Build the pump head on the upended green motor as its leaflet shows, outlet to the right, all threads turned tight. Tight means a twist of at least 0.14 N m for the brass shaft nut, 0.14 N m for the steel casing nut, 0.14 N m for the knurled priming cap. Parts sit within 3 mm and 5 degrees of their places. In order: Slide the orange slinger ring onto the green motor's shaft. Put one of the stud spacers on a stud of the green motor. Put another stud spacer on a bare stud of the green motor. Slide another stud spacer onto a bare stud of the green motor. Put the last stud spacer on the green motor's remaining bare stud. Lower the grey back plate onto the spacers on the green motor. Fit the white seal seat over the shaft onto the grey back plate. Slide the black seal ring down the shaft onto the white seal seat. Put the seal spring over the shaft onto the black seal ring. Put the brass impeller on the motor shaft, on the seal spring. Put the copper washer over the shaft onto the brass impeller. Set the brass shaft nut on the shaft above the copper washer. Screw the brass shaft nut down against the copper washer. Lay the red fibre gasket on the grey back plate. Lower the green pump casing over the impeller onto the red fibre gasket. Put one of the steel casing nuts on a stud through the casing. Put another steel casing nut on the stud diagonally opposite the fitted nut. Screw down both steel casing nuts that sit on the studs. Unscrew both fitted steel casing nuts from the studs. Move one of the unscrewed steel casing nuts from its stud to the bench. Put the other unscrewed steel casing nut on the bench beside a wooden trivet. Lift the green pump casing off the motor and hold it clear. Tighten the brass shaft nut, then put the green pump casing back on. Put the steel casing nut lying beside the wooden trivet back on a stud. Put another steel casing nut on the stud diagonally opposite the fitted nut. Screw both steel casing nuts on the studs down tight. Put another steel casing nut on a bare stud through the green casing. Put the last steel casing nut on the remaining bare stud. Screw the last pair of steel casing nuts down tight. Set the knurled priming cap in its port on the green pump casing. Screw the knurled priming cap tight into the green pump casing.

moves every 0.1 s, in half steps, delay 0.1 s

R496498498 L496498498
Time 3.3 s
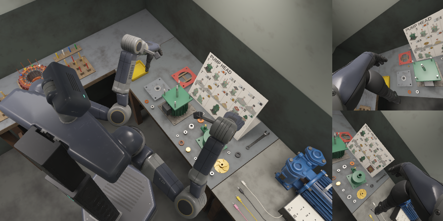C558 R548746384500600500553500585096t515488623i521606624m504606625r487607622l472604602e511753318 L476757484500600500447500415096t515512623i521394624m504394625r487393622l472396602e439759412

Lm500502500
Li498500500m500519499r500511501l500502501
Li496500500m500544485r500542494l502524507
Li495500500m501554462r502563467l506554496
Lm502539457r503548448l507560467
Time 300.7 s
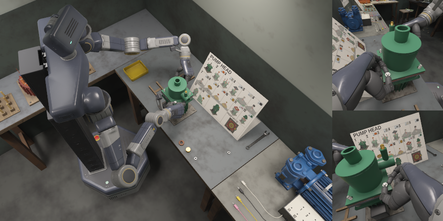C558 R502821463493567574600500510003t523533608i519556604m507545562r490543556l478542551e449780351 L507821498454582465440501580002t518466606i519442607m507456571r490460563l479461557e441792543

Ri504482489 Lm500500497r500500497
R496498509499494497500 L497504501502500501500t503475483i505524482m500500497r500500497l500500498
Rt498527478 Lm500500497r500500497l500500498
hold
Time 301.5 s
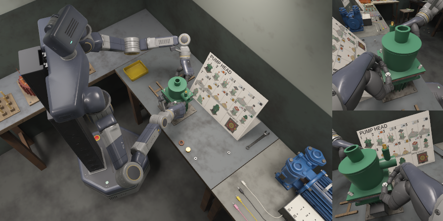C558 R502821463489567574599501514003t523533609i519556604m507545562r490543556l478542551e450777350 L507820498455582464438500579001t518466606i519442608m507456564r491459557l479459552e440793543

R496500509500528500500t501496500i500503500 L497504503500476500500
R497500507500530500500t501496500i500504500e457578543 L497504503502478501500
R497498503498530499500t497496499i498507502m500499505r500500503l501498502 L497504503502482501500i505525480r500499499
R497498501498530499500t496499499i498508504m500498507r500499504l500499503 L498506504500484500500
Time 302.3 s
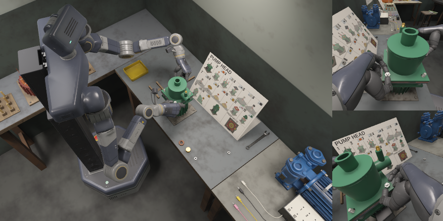C558 R502820464521567571596500472012t519528607i517567607m506543571r490540563l478539557e431809368 L507820498466582454420500560002t516465606i519441609m507455563r490458556l478458551e431801545

R499504502500528500500t499504500i500498501r500499503l501500503 L499506502500482500500i505525478r500499500
R499502502500518500500t499505500i501494499r500499502 L499506502500482500500
Ri501493499 L499506502499484502500
R500502500t499500500i500498498 L499506502501484503500t507476485
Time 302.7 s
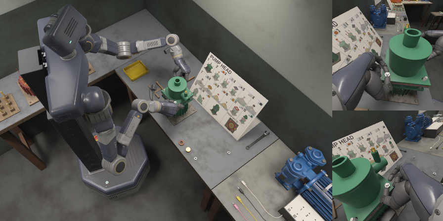C558 R502820464534567566589500454009t519531606i517568609m506543574r490540566l479539559e427815378 L506820497471582450414501551002t515465606i519441610m507455563r490457556l478458551e427804545

R500502500500496500500t500506496i502489494m500500499r500500499l500500499 L499506502502484501500
R500502500498484499500t501516491i504481489m501500497r500500497l500500497 L499506502500484500500
R500502500498472499500t502524486i505475485 L499506502500482500500
R503500499500466500500i504481489m500500497r500500497l501500497 L499506502500482500500
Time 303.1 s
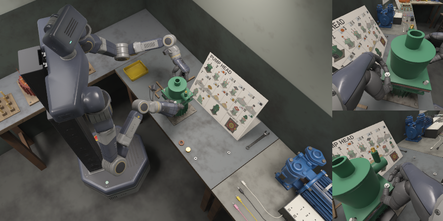C558 R502820464531567568591500458005t519532605i519561605m506543572r490540565l479539558e428814375 L507820497476582448409501542002t515465606i519441609m507455563r490457556l478458551e424806545

R503500497500466500500t501524486i503481490m500500497r500500497 L499506502499482502500
R503500499500476500500t501524484m500500497r500500497l501501498 L498506504499480502500
R503500499500486500500i504481488m500500497r500500497l500500498 L498506504500474500500
R502500501500490500500t501524482m500500497r500500497l500500498 L498506504502472501500
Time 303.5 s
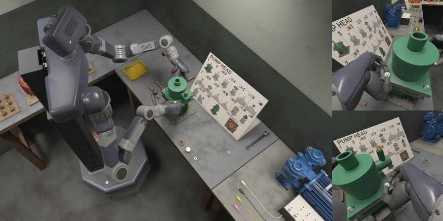C558 R501820464516567573598500479001t520534607i519558605m507543569r491540561l479540555e433805365 L507820497483582445405500531002t514465605i519441610m507455563r490457556l478458551e420809543

R502500501500490500500 L498506504501472503500t509476485i506525477
R502500501500490500500m500500497r499501498l500501498 L498506504499470502500
R502500501500490500500 L498506504500470500500
R502500501500488500500 L498506504500470500500
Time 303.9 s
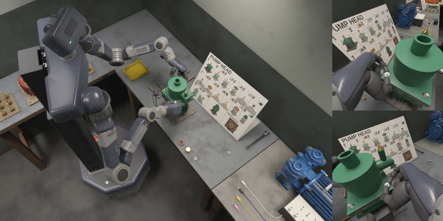C558 R501820464511567574599500486001t520534607i519558605m507543565r490540558l479540553e435802361 L507820497493582443401500512002t514465605i519441610m507455563r490457556l478458551e415813541

R502500501500488500500m500501499r500501499l500501499 L498506504499470502500
R502502501500490500500 L497506503499472502500
R502502501498490499500 L496504500500472500500i506524481
R500502500498490499500i504481488m500501499r500502499 L496504500500472500500e479512487
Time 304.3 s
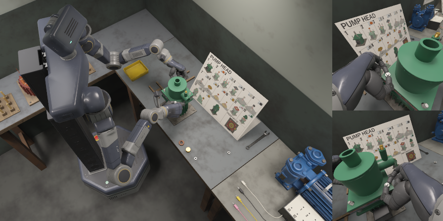C558 R501820464505567574600500493002t520534607i519558605m507544563r490541557l478542551e438798358 L507820498505582443400500492002t519466606i519442608m507455562r490457556l478458551e411816537

R500502500500490500500 L496504500497474501500
L496504500499482502500
R500500500499496502500 L496504500499492502500
hold
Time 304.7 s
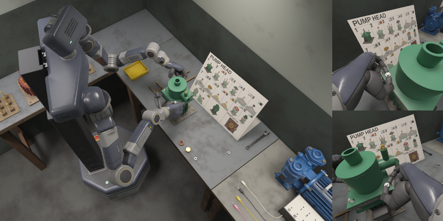C558 R501820464502567574600500498002t521534607i519558605m507545562r490543556l478542551e440794356 L508820498515582445403501475002t519466607i519442608m507455562r490457556l478458551e408818534

L497504501
R499502502500500500500t500520488i503485492 Lt503480489i504519486
R499502502500514500500t500507496i501494498 Lt501493497i501507496
R497502501500528500500t500499500i500501500 L497504501499500502500t500501500i500499500
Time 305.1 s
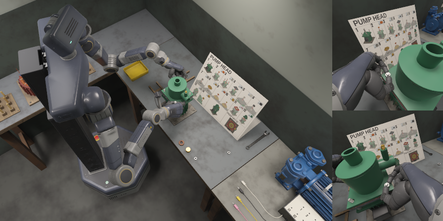C558 R501820464501567574600500498002t521534607i519558605m507545562r490543556l478542551e441794356 L508820498515582445403501475002t519466607i519442608m507455562r490457556l478458551e408818534

R497502501500534500500t501498500i500502500 L498504504497514501500t500502500i500498500
R499502502500536500500t500496501i499504500 L501504509495530502500t500503500i500497500
R499500502500536500500t500496501i499504500 L502502512495536502500
R498500504500536500500t500497500e478546565 L504502512496538500500i499498501
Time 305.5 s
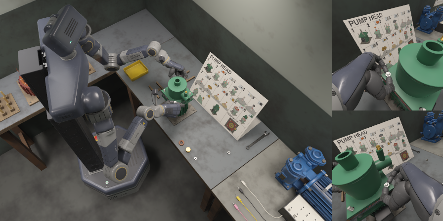C558 R502821464519567572597500475006t521531607i519559605m507545562r490543556l478542551e430808367 L507821498508581442401500486005t520468606i519441607m507455562r490457556l478458551e409817537

R497500503500536500500t500498499i500502500e494534558 L504500512494538500500
R497500503500536500500i500499500e501528556 L504500510494536500500i499498502
R497500501498536499500i500499500 L513498505496522498500
R497498501498536499500 L519498497
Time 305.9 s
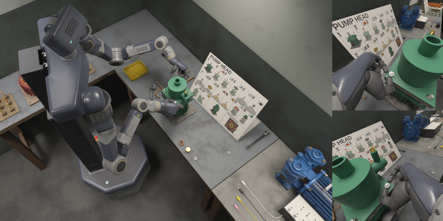C558 R502821464537567564586500450011t521528607i518562605m507545562r490543556l478542551e428816380 L508821500491579439401499514007t520469606i518440608m507455562r490457556l478458551e416812542

R496498500500536500500 L502498486i500500499
R497500501500538500500t499500500i500501501m500499503r500499502l500499501 L487500473t499499500
R498500499500538500500t498500500i500502502m500499506r500497503l500499503 L494502461
R496500498500534500500t497505500i500499503m500499511r500498510l501498508 L503502456
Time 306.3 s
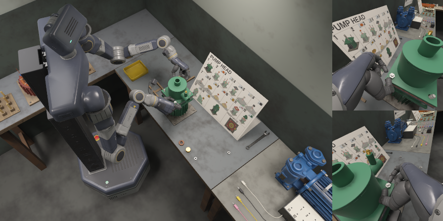C558 R503820464554567551569500428010t521528606i518562605m507545563r490543556l478541551e422823397 L509820499490579439401500517007t516469606i518439608m507455562r490457556l478458551e417811543

R499502497500520500500i500497502 L481504462t505500501
Rt499504500i499500500 L460506471t508500501
Rt500503500 L480504501m500500501
Rt499499500i500499500 L505500526t501499500
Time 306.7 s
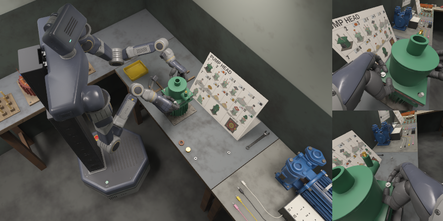C558 R502820464561567542557500418005t518532606i518561608m507543574r490540566l479539559e416824409 L505820494489579439402500517007t519470606i518439607m507455562r490457556l478458551e415813540

R503502499500494500500t500510495i502489496m500500499r500500498l500500499 L503500536t499499500
R503502499500484500500t501520489i504481489m500500497r500500497l500500497 L496502537t499499500
R502502496500480500500t502526484i505479485r500500497 L517502526
R501500498500480500500t502525484m500500497r500500497l501500497 L537504504i501505499
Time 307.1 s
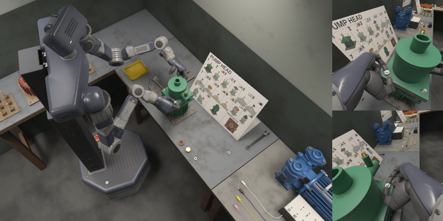C558 R503820464559567545561500421003t519532606i519557606m507544572r490541564l479539558e418824405 L505820499490579439402501517009t519469607i518434609m507455563r490457556l478458551e414813542

R501500498500480500500t502526483i505478485m500500497r500500497 L522500483i501502500
R501500498500478500500m500500497r500500497l501501498 L494500472i500501500m500501501r500501502l500501501
R501502498502470501500m500500497r500500497l500500498 L494500461t501498500i500499500m500501502l500501502e500502496
R501502498502464501500 L505502457
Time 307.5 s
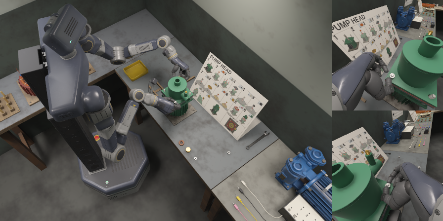C558 R502820464552567552571499430002t519534607i519558607m507544568r490540561l479540555e424822394 L508820499490579439401500517006t517469606i519440608m507455564r490457557l478458551e417811542

R501502498502460501500i505477483m500500497r500501497l500500498 L484504470t503498500i500499500r500500501
R501502498501460503500 L464502494m500500501
R502502496501460503500m500500497 L474500515t501498500
R502502496499460502500m500501498r499501499l500501499 L500500526t500499500
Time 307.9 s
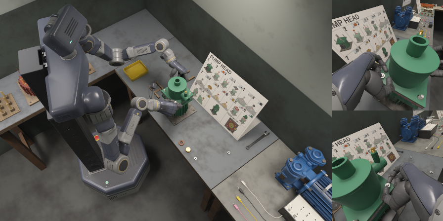C558 R502820465533567566590499456002t519534607i519558607m507544565r490541557l479540552e432812373 L505820494490579439401500517005t519468606i518438608m507456566r490458558l478459553e414813541

R502502496499460502500 L504500534t499501500
R502504496502460501500 L492502540t499501500
R502504496502462501500r500501499l500501499 L489502528
R502502496499464502500 Li500506498
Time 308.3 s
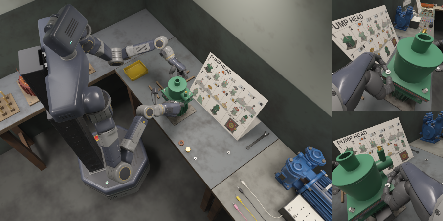C558 R502820465512567574599499484002t519534607i519558607m507545563r490542557l478541551e438798359 L505820500490579439401501517008t519468606i518433609m507456566r490458558l478459553e414813542

R502502496499478502500 L492504503i500507498
Li500507498
hold
hold
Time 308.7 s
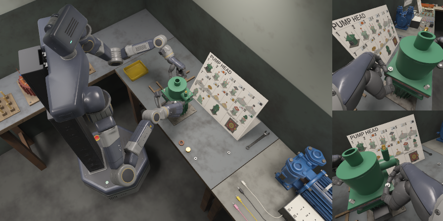C558 R501820465502567574600500498002t519534607i519558607m507545563r490543556l478542551e443792355 L504820501490579439401500517005t519468606i518440607m507456566r490458558l478459553e413813542

Rt501519488i503482488 L512500498i500501501
R500502496497502501500t500507496i501493496 L526500495i500500501
R498502495495512502500t500499500i500501500 L533500494i499498502
R497502492490524503500t501498500i500502500 L527498492i499497501
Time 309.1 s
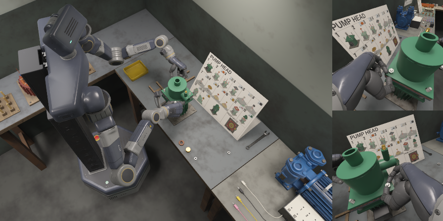C558 R501820465502567574600500497002t519534606i519558608m507545563r490543556l478542551e443792355 L507821501489579439401500517004t519468606i519442607m507456566r490458558l478459553e415812543

R496502490488530504500t501498500i500502500 L506498485r500500501l501500501
R496502490488530504500t500498500 L487500473i500498500m500500502r500500502
R493502491488530504500 L490502461r500501502l500500501
R493500491488532504500t499500500 L497502454l500501501
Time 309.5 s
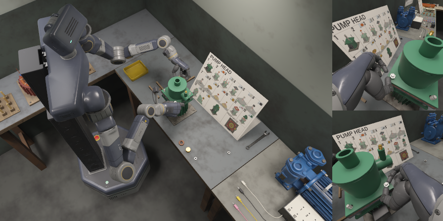C558 R501820463515573567598501478006t520532606i519560607m507545563r490543556l478542551e440802363 L509820499490579439401500516004t515466604i518439608m507456567r490458560l479459554e417811542

R494500489490532503500i499501500 L475502460t506503504
R492502488490528503500t500501500i499501500 L453504472t508504505
R483502493493518501500 L466502484t509507507
R475500503e507512525 L491502496t510507506
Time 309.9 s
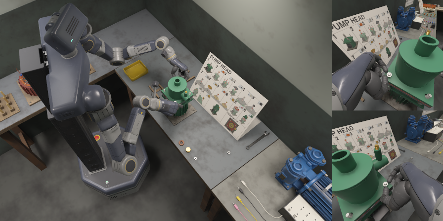C558 R501821462527578556590500457006t520532606i519560607m507545563r490543556l478542551e440811375 L506820498490578439401500516001t513464602i518438608m507456568r490459561l478460555e415813541

R495502513i500500501 L497502523t501501500i500503499e500494515
R519502523 L495502535t498499499
R517502533 L517502526i500504499
R504502538 L537504509i501507498
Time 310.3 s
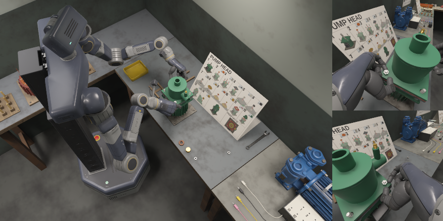C558 R500820463529579555589500454005t519532606i519561607m507545563r490543556l478542551e441813379 L505820498490579439402500518009t520469607i518434609m507456568r490459561l478460555e414813542

R517502516 L522500487
R536502486i500499501 L493500474i500501500
R521504474t502499502 L495502459t501495499i500498501
R491504475t502499501 L503502460m500500501r500500501l500500501
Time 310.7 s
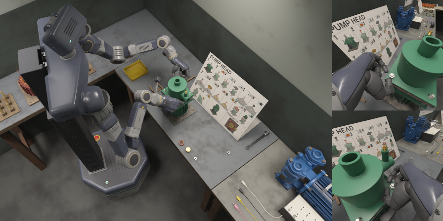C558 R504820467528579555589500455005t517533606i519561608m507545563r490543556l478542551e443814383 L508820499490579439401500517007t517470607i518440607m507456568r490459561l478460555e417811543

R489502469e484490470 L483502478
R495502464i500501500e488484465 L461502499
R480502479i500501500e489492480 L474500515
R465502501t495504497 L501502520t500501500
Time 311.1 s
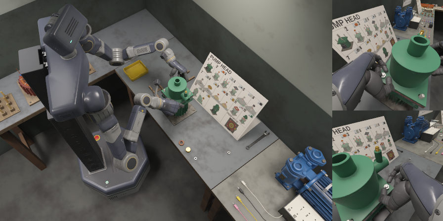C558 R502820462528579555589500455009t523528609i519560608m507545563r490543556l478542551e440813378 L505820495490579439401500517005t518467606i518438608m507456568r490459562l478460556e415813541

R484502517t496503498 L504502532i499502499
R509502525 L497502540
R509500536t501500500i500497500 L515502528
R505502541t501501500i499498499m500499511r500498510l501497509 L536504508i500505498
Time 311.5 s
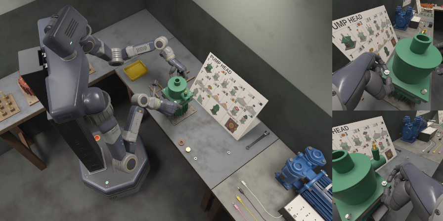C558 R500820462529579554589500454007t517532605i519563608m507545563r490543556l478542551e440814380 L505820498490579439402500517007t518468606i517435609m507456569r490459562l478460556e414813542

R519502516t500504499i500496498m500499509r500498508l501498507 L522502487
R535502488t499500501i499500501m499500508r500499508l500499507 L493500474500500500500i500501500
R518504477m499500503r500500502l500500502 L492500460i500499501
R488504476m499500504r500500502 L499502454t503500502
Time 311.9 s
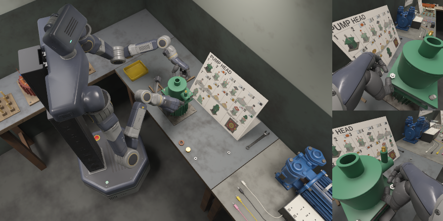C558 R505820467528579554589500454002t518535605i518560607m507543570r490541564l479539558e442815385 L509820499490579439401500517005t515468604i518439607m507456569r490459562l478460556e417811543

R486504466t499498500m500500503 L479502461t506501503i500499500
R493504458m500500502 L454504470
R478502474t497501499 L466502484t509505506
R465500496t494503498 L494502500t508505505
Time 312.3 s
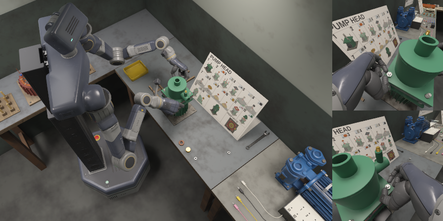C558 R503820463528579555589500455008t522529608i518562608m506543574r490540566l479539559e438814379 L506820498490578439401500516002t514464603i518437608m507456569r490459562l478460556e415813541

R484502517t495502499e506510522 L500502526t500501501i500504500e500494515
R513500527t499501500e513512531 L496502537t498500499i500502500e494496515
R513502538t501500500i500498499e510514539 L517502528i500503499
R503502540e508514540 L536504508i501505498
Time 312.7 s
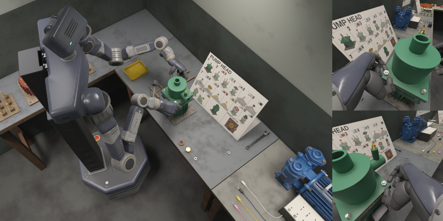C558 R500820462529579554589500454007t515532606i518563608m506543574r490540566l479539559e438815382 L505820498489579439402500518008t519468607i518435609m507456569r490459562l478460556e415813542

R521504517t502499501e510506519 L522500487i500503499
R536502491e509496495 L493498474t499499500i500501500
R518504482m500501503e497494486 L494502461i500499501
R490504477m500501503 L503502456t503499501
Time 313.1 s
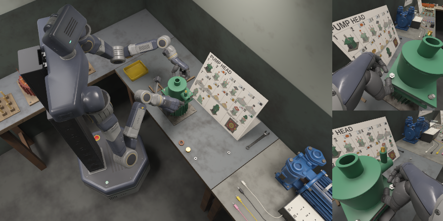C558 R504820466528579554589500454005t518532606i518561607m506543572r490540566l479539559e440817386 L508820499489579439401500517005t516468606i518440607m507456569r490459562l478460556e417811543

R488502467t499501500 L483502472
R497502460t498501500i500500501 L463502489i500499500
R480500479t496503499 L477500510
R466500504t494505497 L502500520
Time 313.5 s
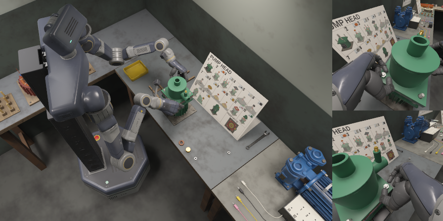C558 R502820462528579555589500455009t522529609i518561608m506544574r490540566l479539559e437815380 L505820495490579439401500517005t519468607i518439608m507456569r490459562l478460556e415813541

R485502520 L502502531i500502499m500501501
R512500524t500500499i500499499 L494500536t499501500
R509500536t501499500 L514500525
R501502539t502499501 L537502504i500505498
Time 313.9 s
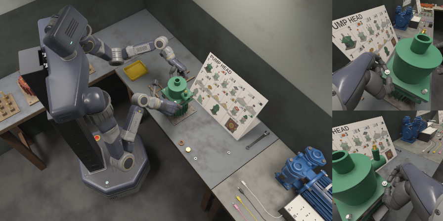C558 R501820463529579554589500454006t515533605i518563608m506544574r490540566l479539559e436817383 L505820499489579439402500518007t519468607i518435609m507457570r490459562l478460556e414813542

R520502515t501499501 L521500485
R536502491i500498500 L492498473i500500499
R518504482i500499500 L492502462t502498500i500499500
R489504478 L500502457t505499502
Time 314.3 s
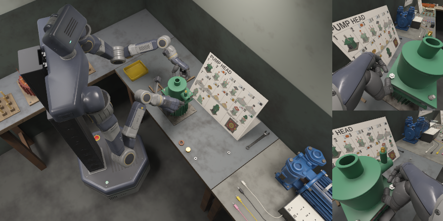C558 R504820466528579554589500454006t518532606i518562608m506544572r490540566l479539559e437818388 L509820499490579439401500517005t514468605i518439607m507457570r490459562l478460556e418811543

R488500467 L482502465t506499501
R500500457 L463502485t504497499
R508500464t497503498 L477500508r500500501l501500501
R509502478 L503502519t499500500m500500502
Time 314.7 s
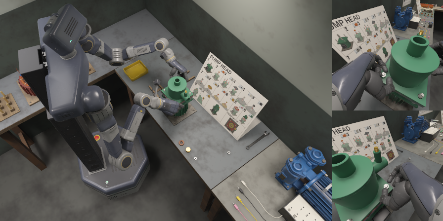C558 R502820462527579555589500455009t521528609i518561608m506544574r490540566l479539559e434817382 L505820495490579439401500517005t519468607i518438607m507457569r490459562l478460556e415813541

Rt495507495 L513502516i500502500
Rt494508494
Rt496509495 L502500505t499500500i500503499
Rt498508495
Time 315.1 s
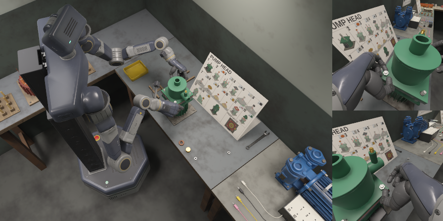C558 R502820460528579555589500455009t517529607i518561608m506544574r490540566l479539559e433816381 L506820497489579439402500518006t519468607i518437609m507457571r490459563l479460557e416813541

Rt499504498 Lm500500499
Rt500501500 L491500511
Rt502497503 L483500526e487500510
Rt502496503 L482500527
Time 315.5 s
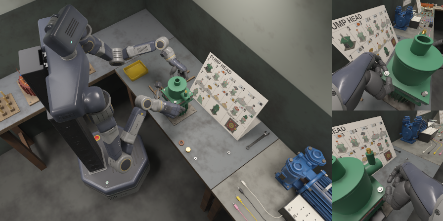C558 R504821459528579555589500454001t515537603i518561608m506544574r490540566l479539559e433816380 L506820498489579439402500517006t518468607i518437608m507457570r490459563l479460557e414813542

Rt502496503 L487502516
Rt501496503 Li501507498
Rt501495503 Li501506498
Rt501494503
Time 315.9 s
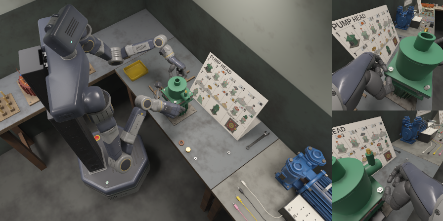C558 R504820459528579554589500454002t517536605i518561608m506544574r490540566l479539559e433816380 L504820501489579439401500517005t518468607i518438608m507457570r490459563l479460557e413813543

R487500510 L503498499
R470498520t501493503 L514496497i500500501
R461498521 L524496495i500499501
R464500520t501497501 L526498493i500498501
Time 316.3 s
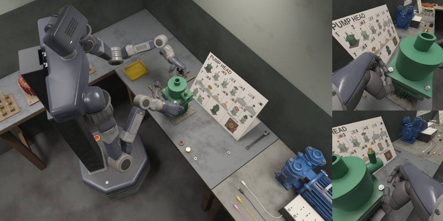C558 R501820460528579555589500454006t517532606i518561608m506544574r490540566l479539559e433816381 L505820501489579439401500517003t518468607i519442606m507457570r490459563l479460557e414812543

R482500517t500502499 L515500489i500498501m500500502r500501501l500500501
R508500518t499503499 L493500480m500500503r500500502l500500502
R516498530i500499500e505516541 L487500469i500498500r500500502
R507498546e503518551 L499502459i499499500r500500501l500501501
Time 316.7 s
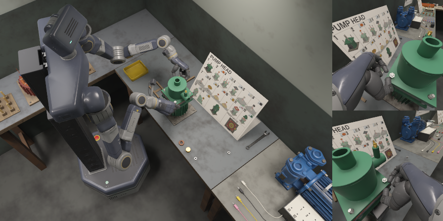C558 R499820463529579554588499453008t518531607i518563607m506544574r490540566l479539559e433818386 L508820498489579439402500517004t516468606i518439608m507457572r490459564l479460558e417811542

R510504534 L495500474t502500500
R528502505i501494499 L465498495t501499499
R527500487i501495499 L458500509
R499504482i500499500 L484506517
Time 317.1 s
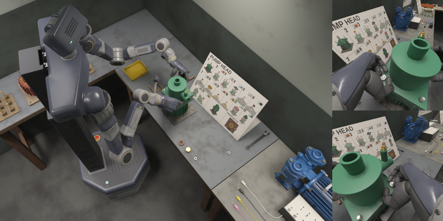C558 R503819467529579555589500454006t517532607i518562608m506543571r490540566l479539559e434820391 L506819494490579439401500517006t518468607i518438608m507456572r490459565l479461559e416812541

R486504477m500500503 L502508527t499500500m499501502
R494500467t500501499m500500501 L496504537
R488500476 L503500536i501504497
R466498499t498503498m500500499 L528502516i501508496m500499500
